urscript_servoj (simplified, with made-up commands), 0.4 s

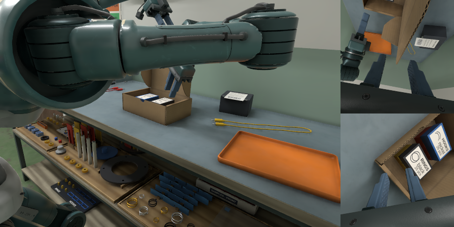R joints 98 47 -92 108 -76 68 -98, 454 -104 126, 8 41 -91, 36 84 41, 30. L joints 109 14 -85 43 130 -88 -53, 586 24 325, -1 -64 -77, 100 0 -2, 40. Torso joints 320. Base. Camera -111 -560 307, 73 59 -34, 64 -77 4
right: servoj([1.7065, 0.8183, -1.6144, 1.8837, -1.3238, 1.1846, -1.7149])
right: rq_move(186)
left: servoj([1.9065, 0.2473, -1.4772, 0.7529, 2.2636, -1.5380, -0.9230])
left: rq_move(163)
set_torso([0.320])
set_base([0.000, 0.000, 0.0000])

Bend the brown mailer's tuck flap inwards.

right: servoj([1.5656, 0.8410, -1.5558, 1.7104, -1.1667, 1.1372, -2.3485])
right: rq_move(254)
left: servoj([1.8924, 0.2461, -1.4811, 0.7764, 2.2579, -1.5068, -0.9123])
set_base([0.000, 0.000, -0.0004])
